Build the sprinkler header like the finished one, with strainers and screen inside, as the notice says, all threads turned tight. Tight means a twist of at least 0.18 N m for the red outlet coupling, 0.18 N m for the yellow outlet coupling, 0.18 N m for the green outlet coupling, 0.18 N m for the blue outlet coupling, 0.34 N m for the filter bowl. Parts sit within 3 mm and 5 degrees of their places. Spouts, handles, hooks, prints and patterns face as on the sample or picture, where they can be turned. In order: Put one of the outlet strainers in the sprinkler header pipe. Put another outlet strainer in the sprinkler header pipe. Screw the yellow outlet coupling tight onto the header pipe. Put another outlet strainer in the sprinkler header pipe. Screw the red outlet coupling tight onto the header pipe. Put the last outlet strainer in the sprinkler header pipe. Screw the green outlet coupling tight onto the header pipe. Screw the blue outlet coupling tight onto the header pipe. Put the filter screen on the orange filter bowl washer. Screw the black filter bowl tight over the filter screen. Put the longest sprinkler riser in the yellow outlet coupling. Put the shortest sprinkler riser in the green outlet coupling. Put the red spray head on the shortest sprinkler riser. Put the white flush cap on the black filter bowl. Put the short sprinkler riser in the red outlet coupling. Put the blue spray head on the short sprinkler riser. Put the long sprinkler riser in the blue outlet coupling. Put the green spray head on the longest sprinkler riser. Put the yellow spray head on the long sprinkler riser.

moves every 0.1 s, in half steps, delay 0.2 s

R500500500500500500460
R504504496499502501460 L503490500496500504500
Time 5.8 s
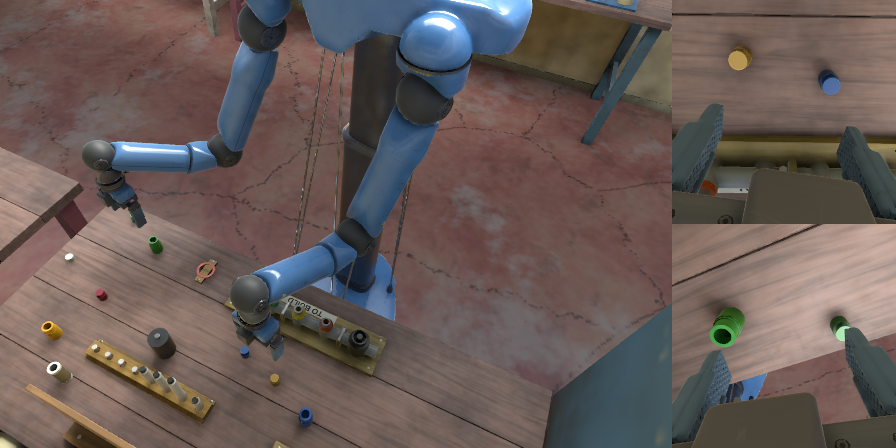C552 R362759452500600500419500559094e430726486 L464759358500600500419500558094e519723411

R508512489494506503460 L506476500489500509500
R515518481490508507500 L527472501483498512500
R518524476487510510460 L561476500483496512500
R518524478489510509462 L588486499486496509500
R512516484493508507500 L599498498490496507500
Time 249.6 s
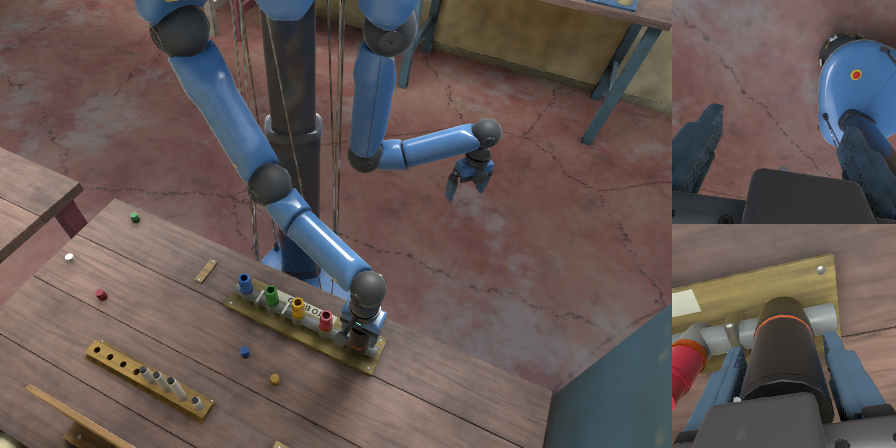C552 R523766366500600500593500463062e469692422 L604754475500600500406500467094e527718476

R500500500499398499500
R500500500500422500500
R500500500500464500500
R500498500500490500500
hold
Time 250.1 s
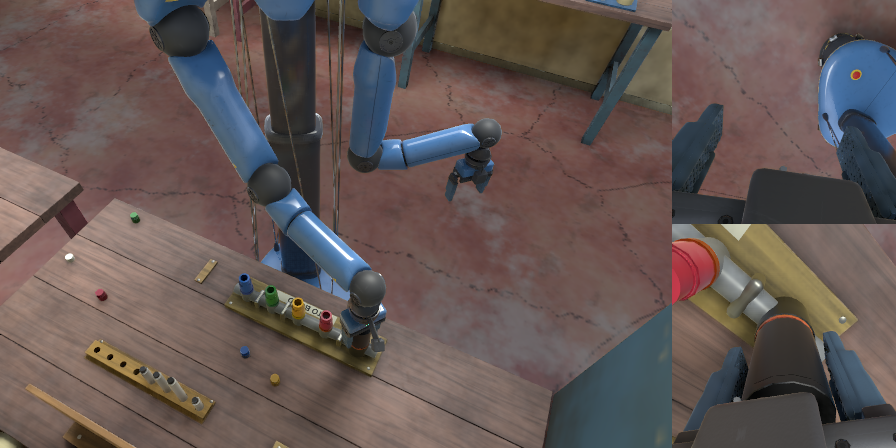C552 R523766366500600500586500551062e469692423 L604754475500600500406500467094e527718476

hold
R500500500500502500460
R500500500500502500460
R500500500500500500460
hold
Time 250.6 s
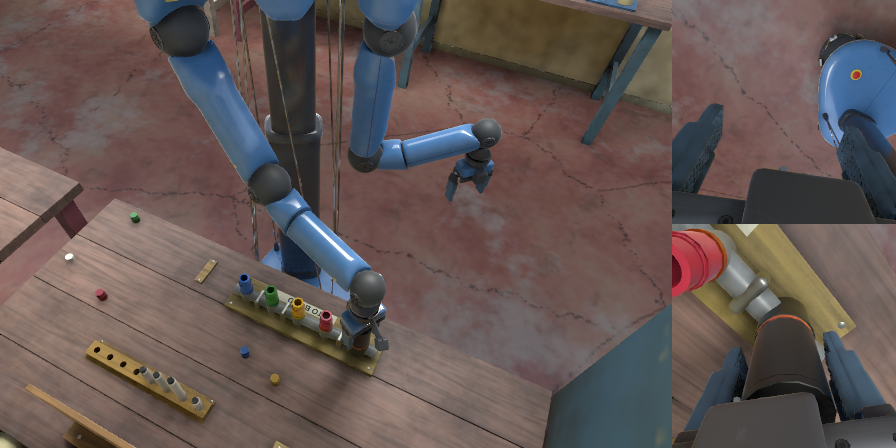C552 R523766366500600500584500555062e469692423 L604754475500600500406500467094e527718476

R500500500500500500460
R500498500500500500490
R500498500500524500490
R500498500500566500490
R500500500500594500500
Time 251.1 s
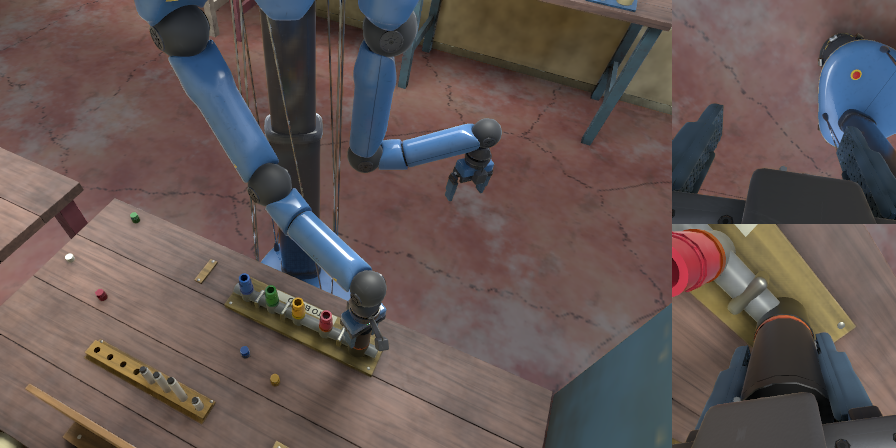C552 R523766366500600500584500555050e469692423 L604754475500600500406500467094e527718476

R500500500500600500500
R500500500500602500500
R500500500500602500500
R500500500500602500500
R500500500500602500500
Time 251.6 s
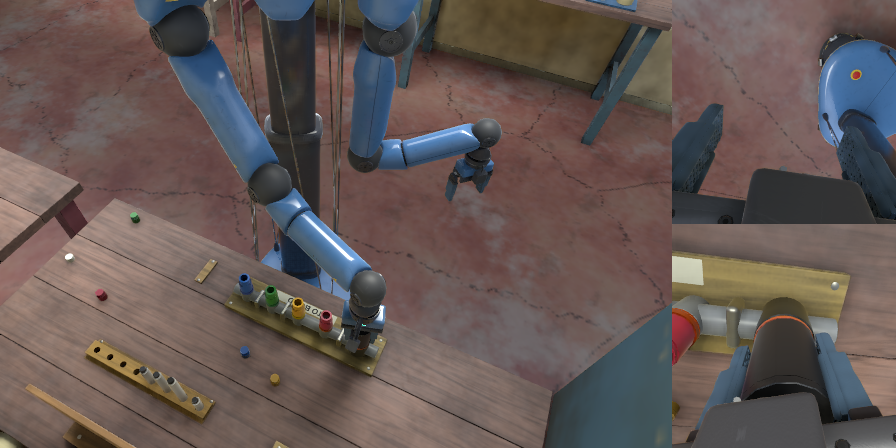C552 R523766366500600500597500476050e469692423 L604754475500600500406500467094e527718476

R500500500500602500500
R500500500500602500500
R500500500500602500500
R500498500500604500500
R500498500500604500500
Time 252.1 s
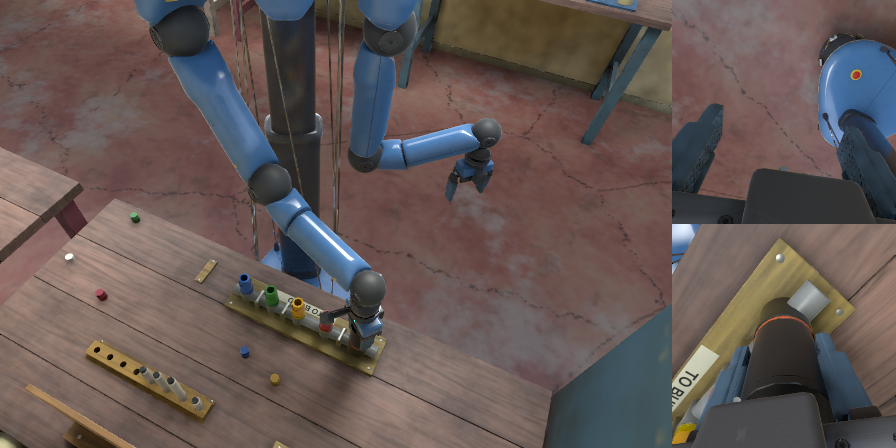C552 R523766366500600500534500406050e469692423 L604754475500600500406500467094e527718476

R500498500500602500500
R500498500500602500500
R500498500500602500500
R500498500500602500500
R500498500500602500500
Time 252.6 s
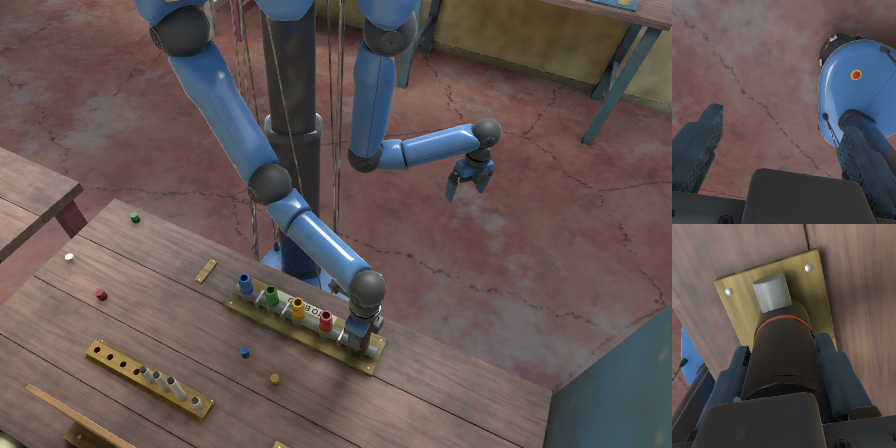C552 R523766366500600500440500420050e469692423 L604754475500600500406500467094e527718476

R500500500500602500500
R500500500500602500500
R500500500500602500500
R500500500500604500500
R499500499500604500500
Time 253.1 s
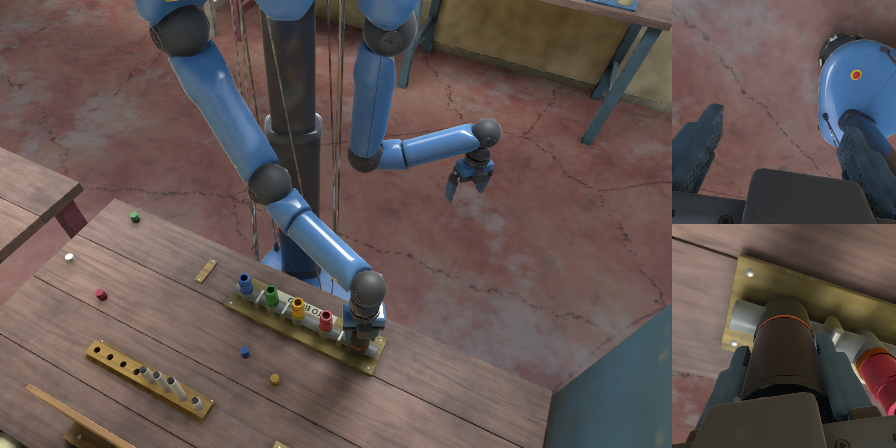C552 R523766366500600500401500516050e469692423 L604754475500600500406500467094e527718476

R499500499500602500500
R499500499500602500500
R499500499500604500500
R499500499500604500500
R500500500500604500500
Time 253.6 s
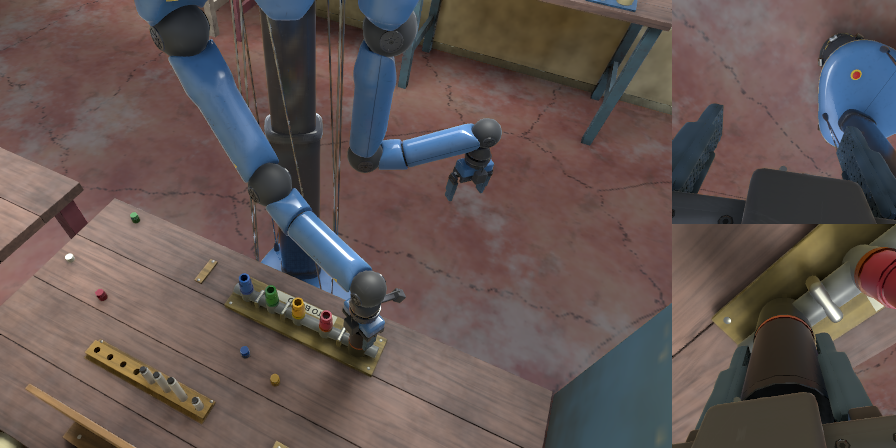C552 R523766366500600500449500586050e469692422 L604754475500600500406500467094e527718476

R500500500500604500500
R499500499500604500500
R499500499500580500500
R499498499500540500500
hold
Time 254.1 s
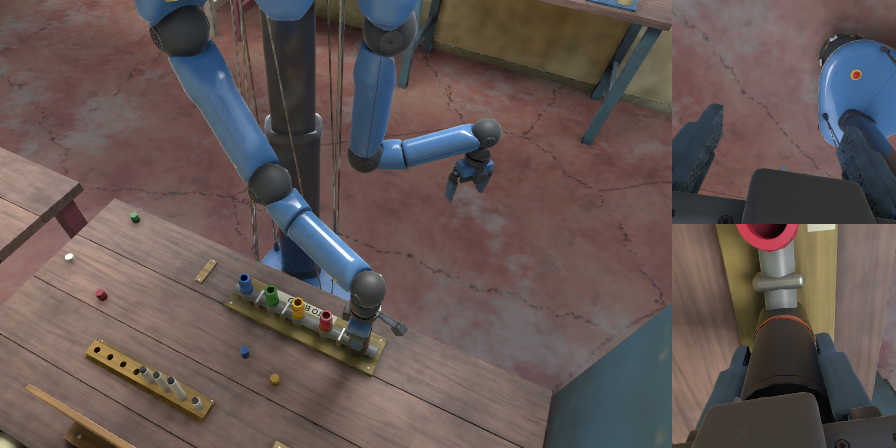C552 R523766366500600500544500590050e469692422 L604754475500600500406500467094e527718476

hold
R500498500500502500511
hold
hold
hold
hold
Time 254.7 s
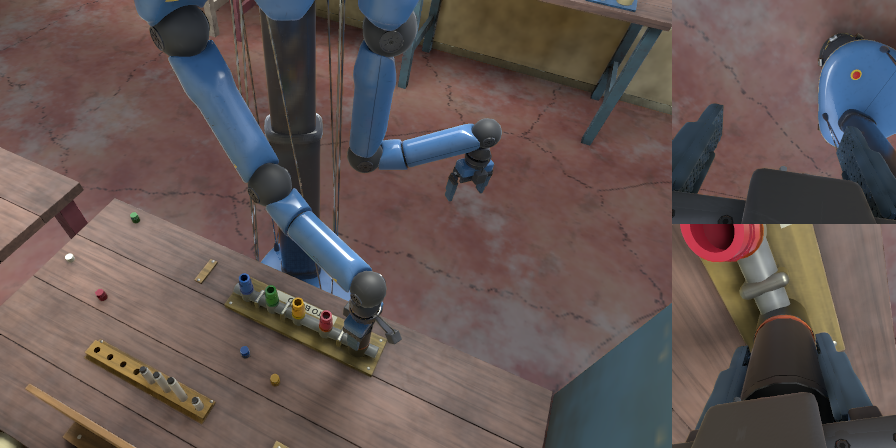C552 R523766366500600500558500581050e469692422 L604754475500600500406500467094e527718476

hold
R499500501500494500500
R499500501500458500500
R500500500500420500500
R500500500500404500500
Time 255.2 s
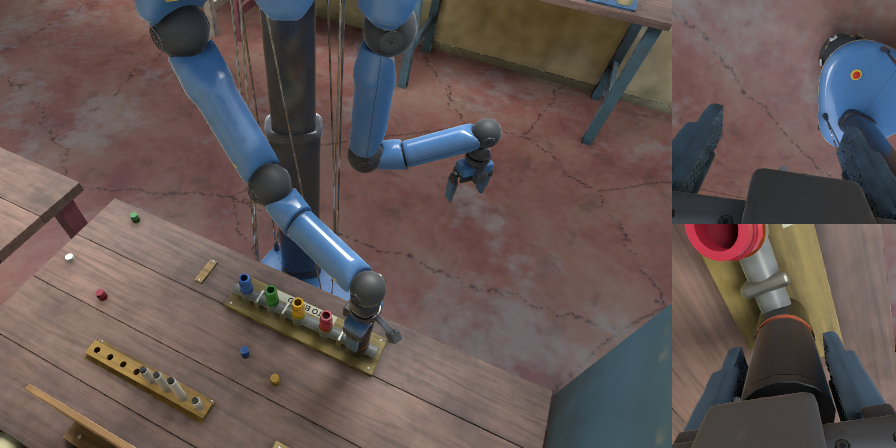C552 R523766366500600500553500585061e469692423 L604754475500600500406500467094e527718476

R500500500500402500500
R500500500500400500500
R500500500500402500500
R499500501500402500500
R499498501500400500500
